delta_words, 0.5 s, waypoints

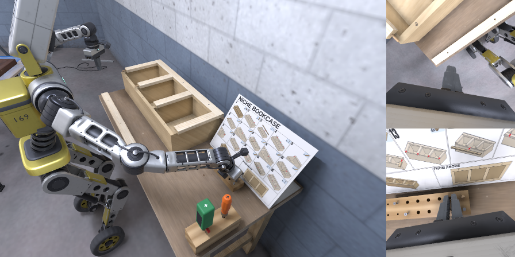R 183 756 560, 40 87 30, 61 0 -79, 6. L -532 558 1151, 0 100 0, -30 -1 -95, 0. Base. Camera 810, 0 66 75, 100 -1 0

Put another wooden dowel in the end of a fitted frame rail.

R left 10 up 60 away 10 tipnear 2 ccw 5 tipright 3 close 6 L right 0 B500500500
